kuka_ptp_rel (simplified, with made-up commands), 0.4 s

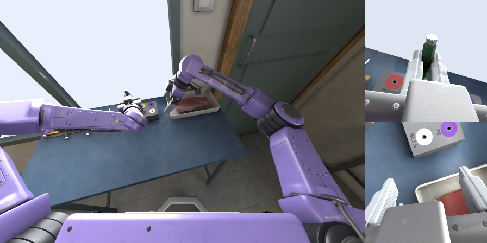R joints 89 15 102 73 -54 -89 -13, 564 73 109, 3 50 -87, 99 9 9, 93. L joints 125 44 41 125 -127 -103 154, 588 264 119, 89 41 -20, 42 -91 0, 14. Torso joints 609. Base. Head 0 52. Camera 125 0 518, 62 0 -79, 0 -100 0

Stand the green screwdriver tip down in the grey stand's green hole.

L: PTP_REL {A1 -0.56, A2 -0.28, A3 -0.24, A4 -0.24, A5 -0.40, A6 -0.09, A7 0.58}
L: GRIP(0.0)
